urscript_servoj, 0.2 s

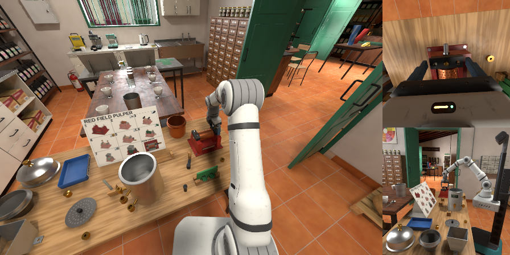R joints -5 39 89 -13 50 -100, 671 10 126, 7 -17 -98, -92 -40 0, 96. Torso joints 480. Base. Camera 8 152 719, 75 2 -66, 2 -100 0
servoj([-0.0805, 0.6729, 1.5472, -0.2333, 0.8755, -1.7533])
rq_move(33)
set_torso([0.480])
set_base([0.000, 0.000, 0.0000])

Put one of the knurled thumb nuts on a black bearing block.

servoj([-0.0859, 0.6419, 1.5375, -0.2259, 0.9175, -1.7603])
set_base([0.000, 0.000, -0.0006])
